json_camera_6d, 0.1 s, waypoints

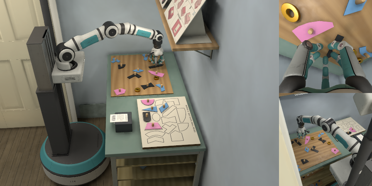R 146 -259 2448, 1 74 67, 20 -66 73, 33, tips 0 -24 146, 23 -8 146, 14 20 146, -14 20 146, -23 -8 146. Base. Camera 1353, -1 -80 -60
{"arm": {"position": [0.146, -0.259, 2.448], "rotation": [-0.979, -0.126, 0.157, 0.201, -0.658, 0.726], "gripper": 0.033, "thumb": [0.000, -0.024, 0.146], "index": [0.023, -0.008, 0.146], "middle": [0.014, 0.020, 0.146], "ring": [-0.014, 0.020, 0.146], "little": [-0.023, -0.008, 0.146]}, "base": [0.000, 0.000, 0.000]}

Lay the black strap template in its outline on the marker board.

{"arm": {"position": [0.147, -0.276, 2.469], "rotation": [-0.976, -0.136, 0.169, 0.216, -0.658, 0.721], "gripper": 0.034, "thumb": [0.000, -0.025, 0.146], "index": [0.024, -0.008, 0.147], "middle": [0.015, 0.020, 0.146], "ring": [-0.015, 0.020, 0.147], "little": [-0.024, -0.008, 0.147]}, "base": [0.000, 0.000, 0.000]}
